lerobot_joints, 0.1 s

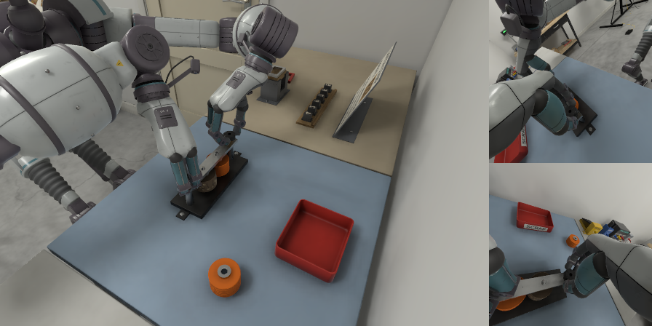R joints 131 36 -83 118 64 -113 111, 702 -91 947, -1 0 -100, 79 -61 -1, 24, tips 21 35 153, 34 80 155, 9 79 154. L joints 117 41 -65 96 114 -87 -51, 704 90 947, 0 1 -100, 31 95 0, 24, tips 21 -36 152, 33 -81 154, 9 -81 153. Torso joints 271. Base. Camera 1019 -399 1373, -36 65 -67, 87 49 0
{"right_j1.pos": 130.9, "right_j2.pos": 36.3, "right_j3.pos": -83.1, "right_j4.pos": 118.0, "right_j5.pos": 63.5, "right_j6.pos": -113.1, "right_j7.pos": 110.8, "right_grip.pos": 20, "right_thumb_x.pos": 21.2, "right_thumb_y.pos": 34.9, "right_thumb_z.pos": 153.1, "right_index_x.pos": 33.8, "right_index_y.pos": 80.2, "right_index_z.pos": 154.7, "right_middle_x.pos": 8.7, "right_middle_y.pos": 78.9, "right_middle_z.pos": 154.4, "left_j1.pos": 117.0, "left_j2.pos": 41.3, "left_j3.pos": -65.3, "left_j4.pos": 96.4, "left_j5.pos": 114.4, "left_j6.pos": -86.8, "left_j7.pos": -51.3, "left_grip.pos": 20, "left_thumb_x.pos": 21.5, "left_thumb_y.pos": -36.1, "left_thumb_z.pos": 152.4, "left_index_x.pos": 33.4, "left_index_y.pos": -80.7, "left_index_z.pos": 153.8, "left_middle_x.pos": 9.1, "left_middle_y.pos": -80.5, "left_middle_z.pos": 153.1, "t1.pos": 271.4, "forward.pos": 0.0, "left.pos": 0.0, "turn_left.pos": 0.0}

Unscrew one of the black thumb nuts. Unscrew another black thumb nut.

{"right_j1.pos": 132.0, "right_j2.pos": 41.7, "right_j3.pos": -84.0, "right_j4.pos": 121.6, "right_j5.pos": 61.8, "right_j6.pos": -100.2, "right_j7.pos": 93.3, "right_grip.pos": 7, "right_thumb_x.pos": 23.0, "right_thumb_y.pos": 52.4, "right_thumb_z.pos": 148.4, "right_index_x.pos": 32.9, "right_index_y.pos": 73.0, "right_index_z.pos": 152.8, "right_middle_x.pos": 8.7, "right_middle_y.pos": 72.8, "right_middle_z.pos": 151.9, "left_j1.pos": 117.1, "left_j2.pos": 45.7, "left_j3.pos": -66.1, "left_j4.pos": 103.1, "left_j5.pos": 107.1, "left_j6.pos": -77.1, "left_j7.pos": -32.1, "left_grip.pos": 7, "left_thumb_x.pos": 22.5, "left_thumb_y.pos": -50.1, "left_thumb_z.pos": 148.4, "left_index_x.pos": 32.4, "left_index_y.pos": -73.7, "left_index_z.pos": 151.8, "left_middle_x.pos": 8.1, "left_middle_y.pos": -73.5, "left_middle_z.pos": 151.1, "t1.pos": 271.8, "forward.pos": 0.2, "left.pos": 0.0, "turn_left.pos": 0.0}
